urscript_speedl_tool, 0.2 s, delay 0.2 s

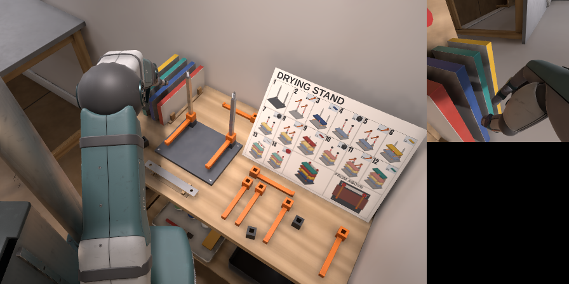R -170 727 820, 50 70 51, -78 11 61, 10, tips 15 28 125, 15 64 125, 6 43 75. Base. Camera 874, 0 79 61, 100 -1 0

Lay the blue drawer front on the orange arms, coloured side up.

speedl(in_tool([0.002, 0.016, 0.105, 0.03, 0.01, 0.09]), a=5)
rq_move(227)
set_thumb([0.000, 0.000, 0.000])
set_index([0.000, 0.000, 0.000])
set_middle([0.000, 0.000, 0.000])
set_base([0.000, 0.000, 0.00])
